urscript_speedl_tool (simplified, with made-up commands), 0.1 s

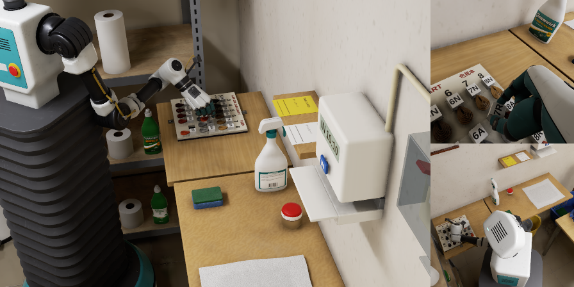R -76 1207 1884, 30 94 19, 61 -4 -79, 9, tips 15 29 124, 15 60 126, 7 45 63, -10 42 56, -22 42 51. Base. Camera 2092, -3 58 81, 100 5 0

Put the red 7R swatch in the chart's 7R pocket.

speedl(in_tool([-0.160, -0.044, -0.051, -0.40, -0.06, 1.13]), a=5)
rq_move(255)
set_thumb([0.000, 0.000, 0.000])
set_index([0.000, 0.000, 0.000])
set_middle([0.000, 0.000, 0.000])
set_ring([0.000, 0.000, 0.000])
set_little([0.000, 0.000, 0.000])
set_base([0.000, 0.000, 0.00])
